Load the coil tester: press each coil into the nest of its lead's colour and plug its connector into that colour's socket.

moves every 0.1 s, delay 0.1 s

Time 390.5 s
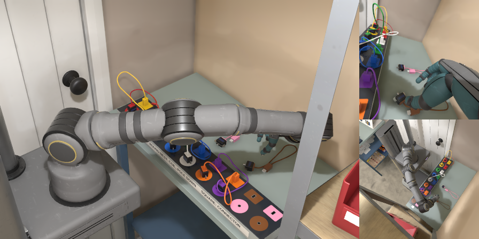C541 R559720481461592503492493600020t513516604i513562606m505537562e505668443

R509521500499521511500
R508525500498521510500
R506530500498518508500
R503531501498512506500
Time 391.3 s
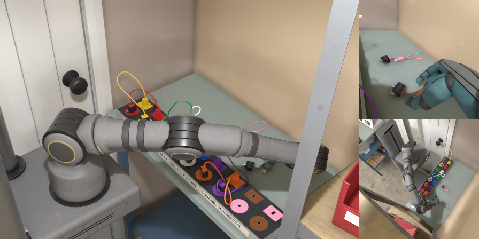C541 R562735482448584517529498596020t513516604i513562606m505537562e507675440

hold
hold
R496502503500501500500
R491505505500502501500
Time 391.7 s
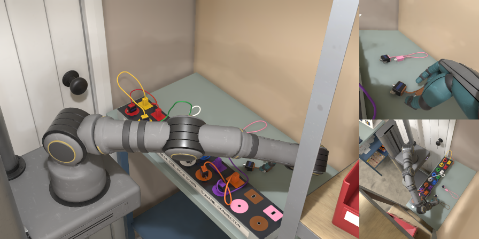C541 R562736482448584517529498596020t513516604i513562606m505537562e507676440

R486510507500504502500
R483514507499504503500
R486515506499504502500
R490515504
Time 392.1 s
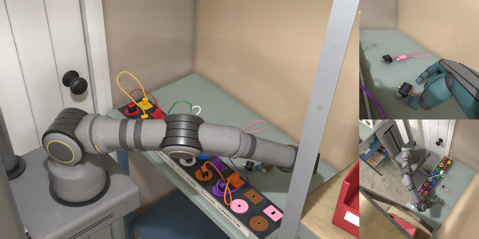C541 R557739484447582519533500595020t513516604i513562606m505537562e506672438

R495512503
R498508501
hold
R500502500
